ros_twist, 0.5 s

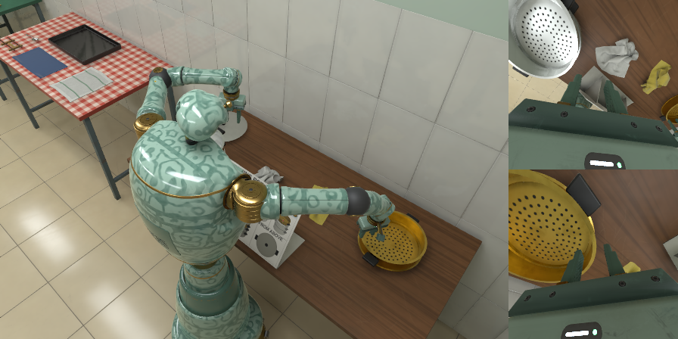R 486 -459 126, 7 12 -99, -84 54 0, 38. L 434 236 375, -1 0 -100, 50 -86 -1, 41. Base. Camera -492 -755 1462, 51 47 -72, 68 -74 -1

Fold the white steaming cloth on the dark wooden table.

right_twist: {linear: {x: -0.002, y: 0.115, z: 0.013}, angular: {x: -0.04, y: -0.01, z: 0.50}}
right_gripper: {position: 0.041}
left_twist: {linear: {x: 0.000, y: 0.000, z: 0.000}, angular: {x: 0.00, y: 0.00, z: 0.00}}
left_gripper: {position: 0.041}
cmd_vel: {linear: {x: 0.000, y: 0.000}, angular: {z: 0.000}}
